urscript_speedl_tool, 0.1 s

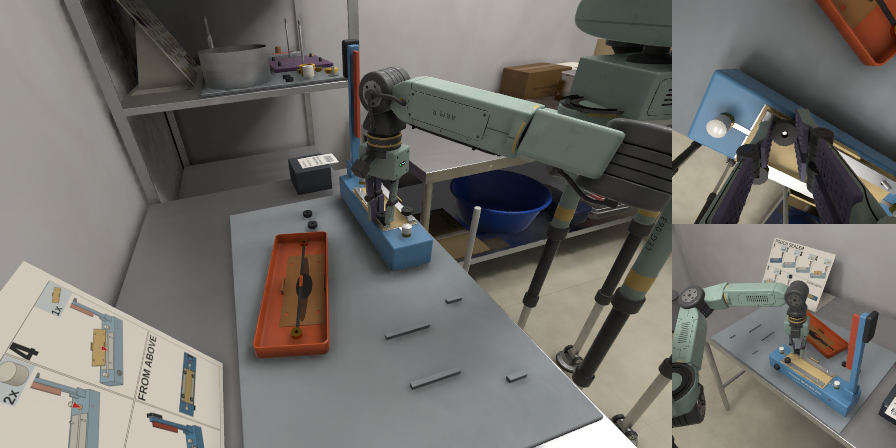R 76 376 608, 0 100 0, -73 0 68, 22. Base. Camera 1281, -3 55 84, 100 6 0

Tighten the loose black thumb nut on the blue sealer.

speedl(in_tool([-0.007, 0.002, 0.001, 0.00, 0.00, 1.97]), a=5)
rq_move(255)
set_base([0.000, 0.000, 0.00])
